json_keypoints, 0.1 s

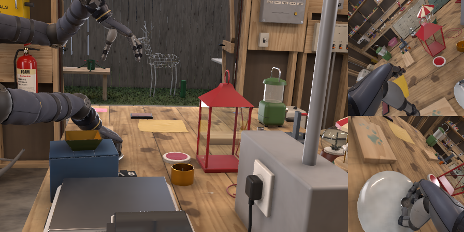R 544 -45 799, 1 0 -100, 80 60 1, 15, tips 17 25 106, 17 66 107, 6 43 73, -10 40 66, -21 39 59. L 592 149 1107, 0 0 -100, -100 0 0, 96, tips 15 12 123, 21 -106 124, 4 -106 125, -13 -107 122, -28 -104 102. Camera 556 -1195 1224, 16 96 -23, 99 -16 5
{"right": {"points": [542.6, -45.3, 919.0, 530.0, -55.4, 798.8, 557.6, -34.6, 799.1], "thumb": [16.6, 25.1, 105.8], "index": [17.5, 65.9, 106.9], "middle": [6.4, 43.4, 73.3], "ring": [-9.5, 40.4, 65.5], "little": [-21.1, 39.2, 59.2]}, "left": {"points": [592.0, 149.5, 1226.7, 533.9, 149.5, 1106.8, 649.9, 149.5, 1106.6], "thumb": [15.1, 12.0, 123.1], "index": [21.1, -105.7, 124.2], "middle": [4.0, -106.2, 125.3], "ring": [-12.5, -106.9, 121.5], "little": [-28.1, -104.4, 102.2]}}

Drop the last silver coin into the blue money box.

{"right": {"points": [542.7, -46.0, 920.8, 531.4, -55.1, 800.7, 555.6, -36.8, 800.9], "thumb": [17.6, 28.1, 104.8], "index": [17.4, 62.8, 106.4], "middle": [6.4, 43.4, 70.8], "ring": [-9.5, 40.4, 62.7], "little": [-21.1, 39.2, 56.4]}, "left": {"points": [592.4, 149.4, 1226.6, 534.2, 149.3, 1106.7, 650.2, 149.3, 1106.6]}}
